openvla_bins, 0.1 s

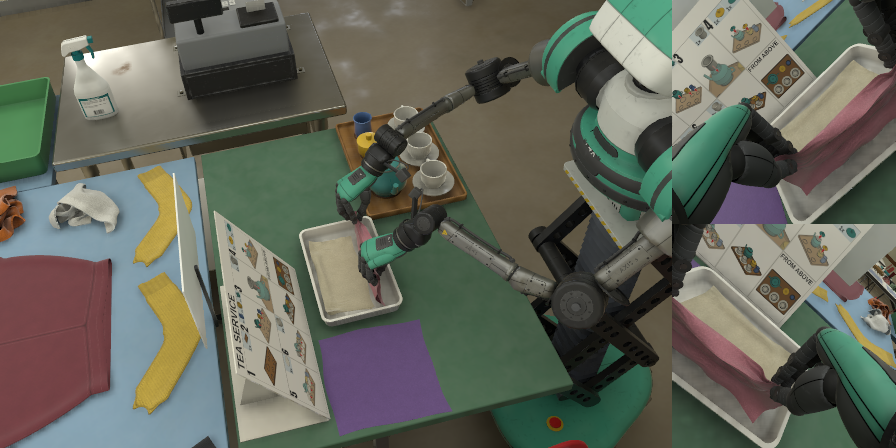R 46 -14 1625, 3 74 68, -91 30 -28, 0, tips 14 34 125, 20 48 125, 4 49 126, -13 47 122, -28 49 109. L 89 108 1504, -2 66 75, 100 0 2, 0, tips 15 -37 125, 23 -50 126, 3 -49 126, -13 -47 122, -28 -49 110. Base. Camera 1282, -7 -68 -73

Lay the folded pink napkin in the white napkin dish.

124 132 130 128 125 128 0 128 128 128 128 128 128 128 128 128 128 128 128 128 128 128 124 132 131 127 127 130 0 128 126 127 128 128 128 128 128 128 128 128 128 128 128 128 128 128 128
